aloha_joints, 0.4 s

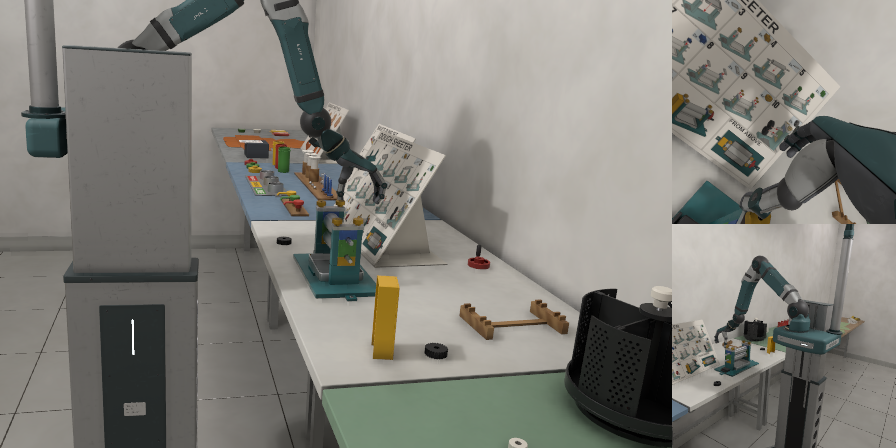R joints 88 44 118 -25 0, 92 -541 1027, 0 -10 -100, 3 -99 10, 74, tips 31 -4 123, 22 86 126, 4 86 125. Torso joints 849. Base. Camera -1454 -158 1389, 94 -20 -26, -19 -98 6
[1.542, 0.772, 2.056, -0.430, 0.002, 0.78, 0.031, -0.004, 0.123, 0.022, 0.086, 0.126, 0.004, 0.086, 0.125, 0.849, 0.000, 0.000, 0.000]

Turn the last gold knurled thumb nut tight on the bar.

[1.564, 0.746, 2.140, -0.495, -0.001, 0.63, 0.019, 0.011, 0.124, 0.022, 0.086, 0.126, 0.004, 0.085, 0.125, 0.849, 0.000, 0.000, 0.000]
